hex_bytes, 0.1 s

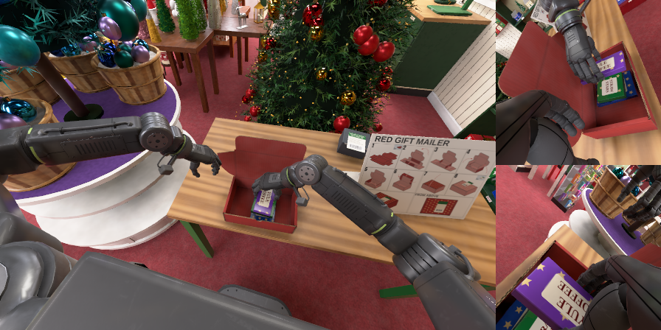R 62 559 307, -5 100 1, -97 -5 25, 50, tips 13 9 105, 18 72 106, 3 72 105, -10 72 102, -23 68 91. L -129 465 336, -10 100 1, -95 -9 -30, 37, tips 13 -15 105, 18 -64 105, 3 -64 105, -10 -65 102, -23 -67 92. Base. Head 15 52. Camera 683, 0 78 62, 100 0 0

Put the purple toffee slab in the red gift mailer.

7C680B8AC8348027F28FE7FE80E7F38008008008008008008008008008008008008008008008008008008A1800800800800800800800800800800800800800800800800800800800800
